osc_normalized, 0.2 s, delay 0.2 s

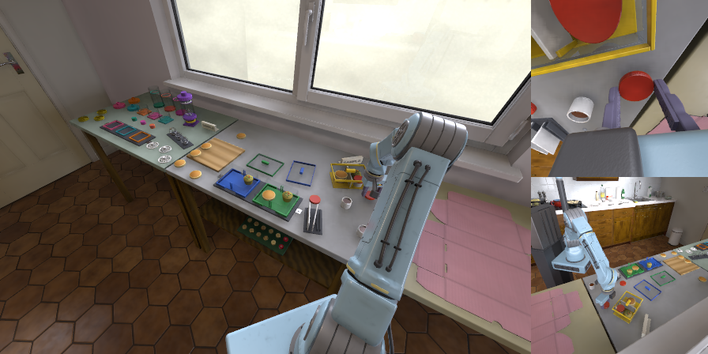R 465 -407 836, 0 0 -100, -37 -93 0, 43. Base. Head -18 42. Camera 19 159 1462, 71 -23 -67, -31 -95 0

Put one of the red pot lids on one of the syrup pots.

[-0.191, 0.185, 0.092, 0.043, 0.069, -0.189, 0.31, 0.000, 0.000, 0.000, 0.000, 0.000]
